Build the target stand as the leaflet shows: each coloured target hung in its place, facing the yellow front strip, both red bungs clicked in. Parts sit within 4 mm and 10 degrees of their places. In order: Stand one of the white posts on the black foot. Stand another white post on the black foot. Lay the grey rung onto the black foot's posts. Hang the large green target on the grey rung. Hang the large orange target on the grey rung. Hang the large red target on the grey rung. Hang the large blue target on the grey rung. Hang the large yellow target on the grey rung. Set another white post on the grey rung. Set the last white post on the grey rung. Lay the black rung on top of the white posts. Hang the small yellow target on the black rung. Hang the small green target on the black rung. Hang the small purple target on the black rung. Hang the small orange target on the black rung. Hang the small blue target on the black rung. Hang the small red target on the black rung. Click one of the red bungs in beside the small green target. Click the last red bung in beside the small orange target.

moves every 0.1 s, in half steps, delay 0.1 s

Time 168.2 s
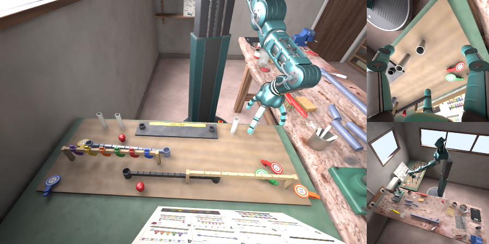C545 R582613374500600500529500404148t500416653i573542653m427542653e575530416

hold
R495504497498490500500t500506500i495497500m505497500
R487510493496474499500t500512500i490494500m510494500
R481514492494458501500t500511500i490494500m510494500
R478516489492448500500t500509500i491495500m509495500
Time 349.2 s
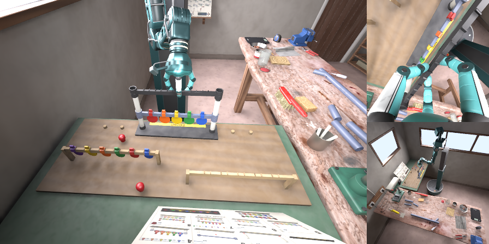C545 R499589385501600505501495600030t500494651i529517654m474515652e476562453

R500504500
R500508500
R500512500
R500514502
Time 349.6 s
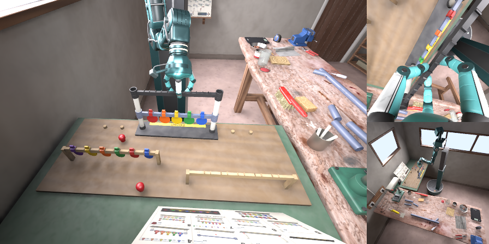C545 R499590384501600508502492600030t500494651i529517654m474515652e476562452

R500516502
R500518500
R502522500
R502524500
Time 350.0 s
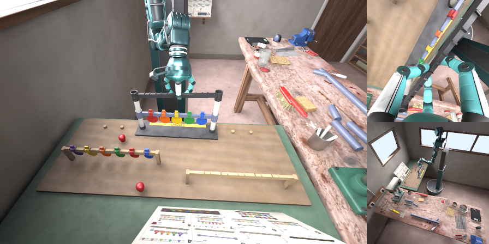C545 R499592384501600507502493600030t500495651i530517654m473515652e476562453

R502524500m506496502
hold
R502514500m506496502
Ri495497499m510494499
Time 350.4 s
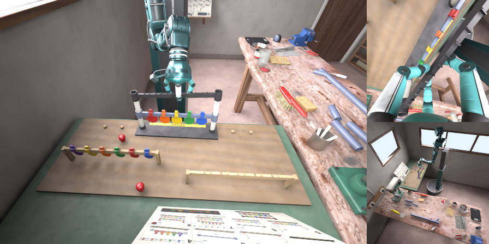C545 R499595384501600507502493600032t500497650i532519654m473516654e475562454

Rt500508495i494496499m507495499
Rt500510494i494496499m506496499
R500498502
hold
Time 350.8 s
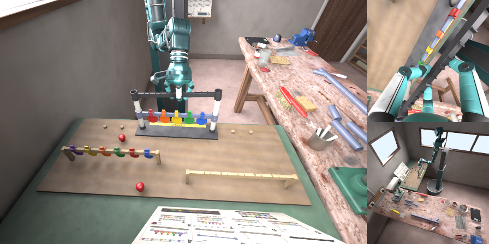C545 R499596385501600508502492600024t500500648i530517654m478513655e475562454

R500498500
hold
Rm503498499
Ri496497499m504497499
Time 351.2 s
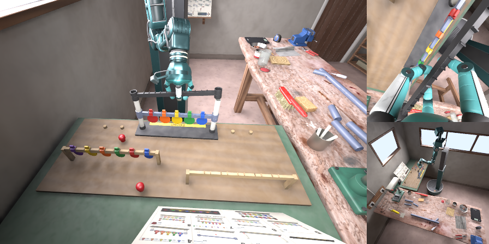C545 R499596385501600508502492600024t500504646i528516654m479512655e475562454

R502500500i496497500m505496500
R505500497i497497500m504497500
R505500495502500502500i498498500m502497500
R503502495t500504497i499498500m500498500
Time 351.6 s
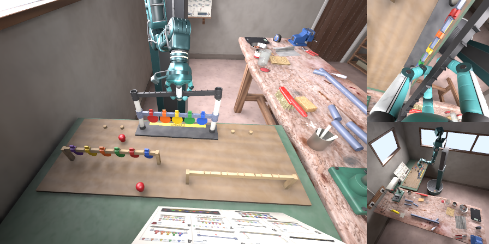C545 R499596384501600508502492600021t500505646i526515654m482510655e475562454

R503502497502500500500
hold
hold
Ri498499500
Ri497498500
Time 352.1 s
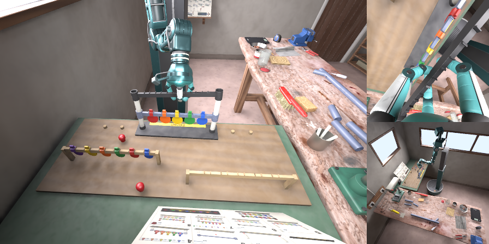C545 R500596384500600509502491600021t500505645i526515654m482510655e476562453

hold
Ri496498500
hold
hold
